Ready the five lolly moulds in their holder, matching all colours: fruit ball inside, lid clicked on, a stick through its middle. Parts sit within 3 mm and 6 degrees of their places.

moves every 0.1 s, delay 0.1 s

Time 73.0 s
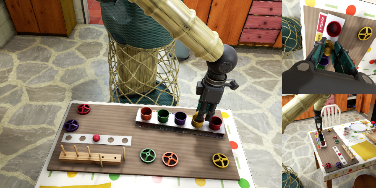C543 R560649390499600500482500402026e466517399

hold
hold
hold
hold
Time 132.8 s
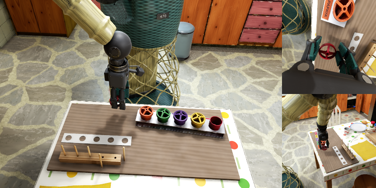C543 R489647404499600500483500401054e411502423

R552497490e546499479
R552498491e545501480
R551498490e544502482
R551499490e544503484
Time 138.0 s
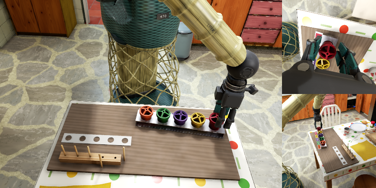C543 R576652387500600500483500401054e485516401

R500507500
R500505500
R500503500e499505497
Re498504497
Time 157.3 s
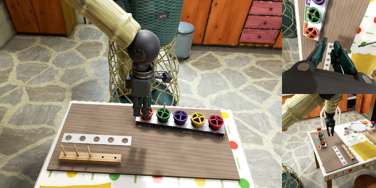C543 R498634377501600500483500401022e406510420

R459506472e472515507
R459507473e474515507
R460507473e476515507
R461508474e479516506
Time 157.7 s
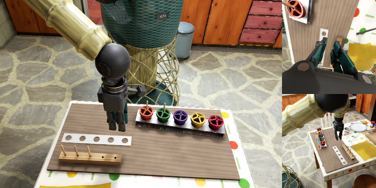C543 R480637365501600500483500401022e394517424

R465509477e483514505
R471509481e488512503
R483508488e494508500
R493507495
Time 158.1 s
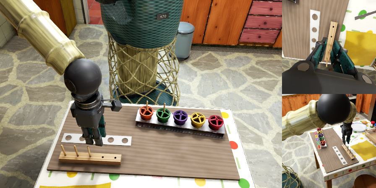C543 R465641356501600500483500401022e387523425

R499505499
R500502500
hold
hold
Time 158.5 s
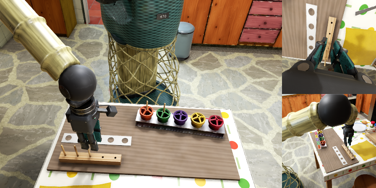C543 R464643355500600500483500401022e388524425

hold
hold
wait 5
R501507500
R501515500
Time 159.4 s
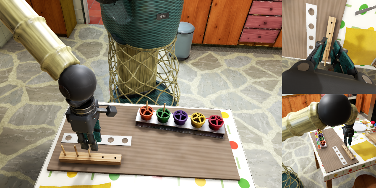C543 R464644355500600500483500401022e388524424

R501518499
R501516499
R500511500
R500505501e499505498
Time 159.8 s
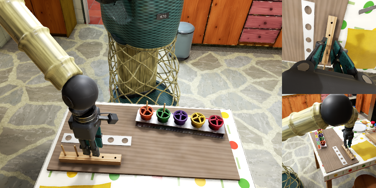C543 R464651355500600500483500401022e390526421

hold
hold
R501500500
R501500500500500500478
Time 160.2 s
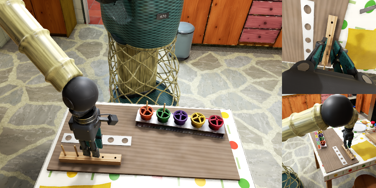C543 R464652355500600500483500401022e390526421

hold
hold
hold
hold
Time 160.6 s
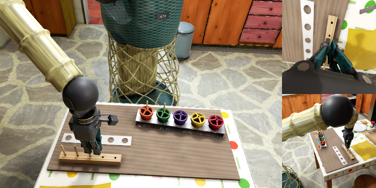C543 R464652355500600500483500401004e390526421

hold
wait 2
R500491501
R500481501
R501468501
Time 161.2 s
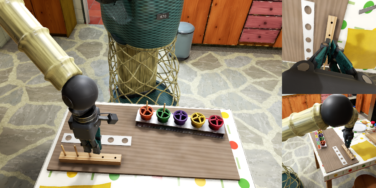C543 R464648355500600500483500401004e389525423

R502457501e492487515
R504451502e492486516
R506451504e496484515
R514460508e503483509
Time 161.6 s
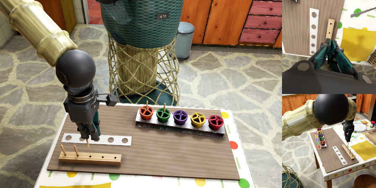C543 R466628356500600500483500401004e386518430

R523470512e510483503
R534485516e519483496
R542497520e526485490
R546501523e529486488
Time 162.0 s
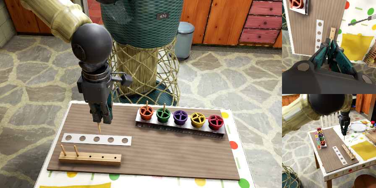C543 R480620362499600500483500401004e394511428

R546501523e530486488
R546502524e532487488
R546502523e534488489
R546502523e535488489
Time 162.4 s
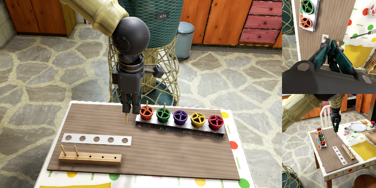C543 R500621372499600500483500401004e409504423

R547501523e537489489
R546501523e538490490
R546502523e539491491
R546501523e540491492
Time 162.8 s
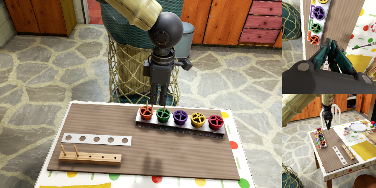C543 R520622382499600500483500401004e426499418

R546502522e541492493
R544503521e541494494
R540507520e539497493
R529517514e532503491
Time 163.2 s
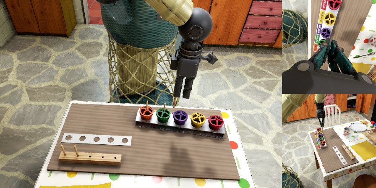C543 R540623391499600500483500401004e445496415

R516525508
R506523503
R502514500
R500506500
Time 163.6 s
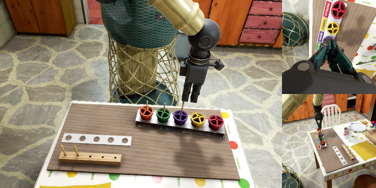C543 R544632393500600500483500401004e453499412

R500502500
hold
hold
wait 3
R500503500
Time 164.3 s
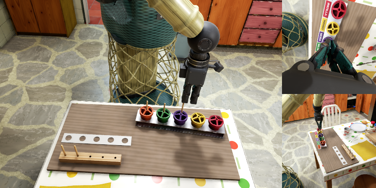C543 R544633393500600500483500401004e453499412

R501505500
R501507500
R500508500
R500513500
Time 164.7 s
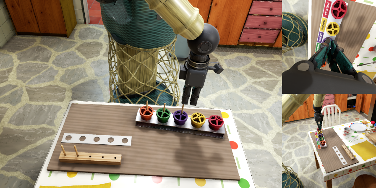C543 R544636393500600500483500401004e455500411

R500518500e506510492
R501519500
R500516500
R500511501
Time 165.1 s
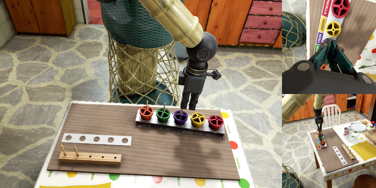C543 R544642392499600500483500401004e458503408

R501506501
hold
hold
R500501500500500499511
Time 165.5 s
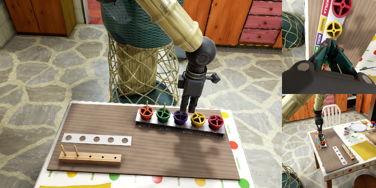C543 R544644393499600500483500401004e459503408

hold
hold
hold
hold
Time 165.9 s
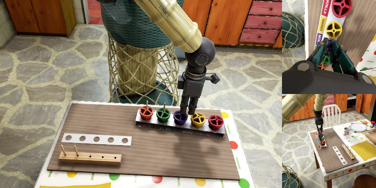C543 R544645393500600500483500401017e459504408

hold
hold
R500491500
R498481500
R492470498e478490510
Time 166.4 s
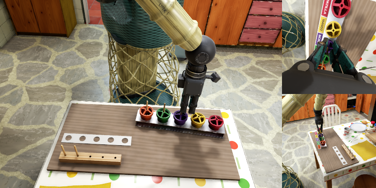C543 R544641393500600500483500401017e457502409

R485465493e468490511
R472477487e462495509
R460493483501500500504e459502506
R453503480e457508504
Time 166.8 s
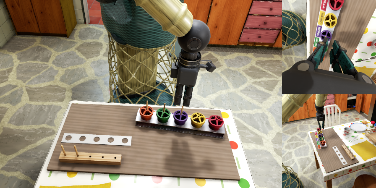C543 R535631389501600500483500401017e445499413

R451505478500500501500e456510505
R451505479e457511506
R451505479e458511508
R451505479e459511510
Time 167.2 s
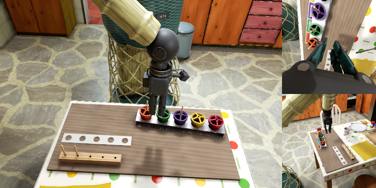C543 R510633379500600500483501401021e420505416

R451505479e460512511
R451505478e461513511
R451505478e463514512
R450506478e464515513
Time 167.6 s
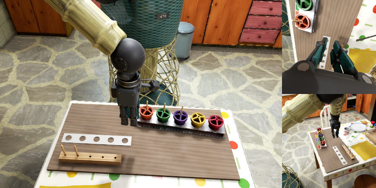C543 R488636369501600501483501401021e402511422

R450506478e466515513
R451505478e469515513
R453506479e472516512
R456508480499501501500e476516510
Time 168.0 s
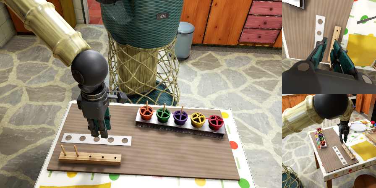C543 R466638360501600501483501401021e387519428

R463509484e481513508
R477509489
R489508494
R497504498
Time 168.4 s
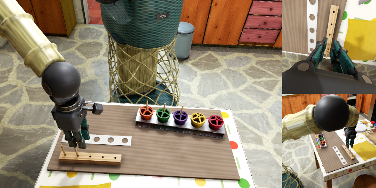C543 R454643355500600500483500402021e382524430

R500501500
hold
hold
hold
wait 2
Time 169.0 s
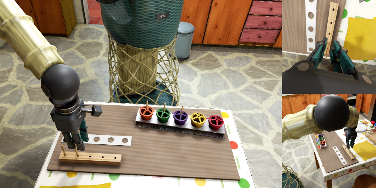C543 R454643355500600500483500402021e382524430

R500507501
R500515501
R500518500
R500516500e502508494
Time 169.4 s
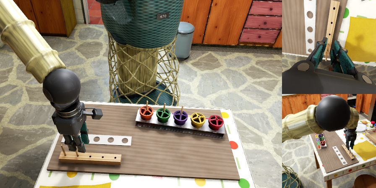C543 R454648355500600500483500402021e383525428

R500512500
R500506500
hold
hold
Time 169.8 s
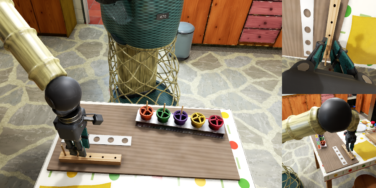C543 R454652355500600500483500402021e384527426

R501499501500500500479
hold
hold
hold
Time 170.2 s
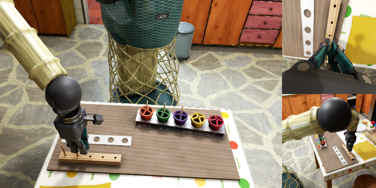C543 R454652356500600500483500402004e384527426

hold
hold
R500492500
R500481500
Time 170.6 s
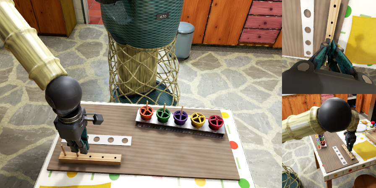C543 R454651355500600500483500402004e383526427

R501467501e493490512
R501455501e491487516
R502449501e493484517
R504449502e496484516
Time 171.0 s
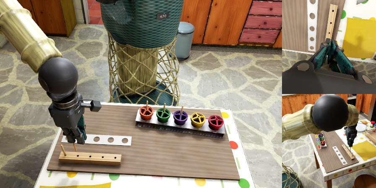C543 R454633356500600500483500402004e380521434

R508451503e500483514
R513455505e504482510
R524471509e512483501
R535487512e520484493
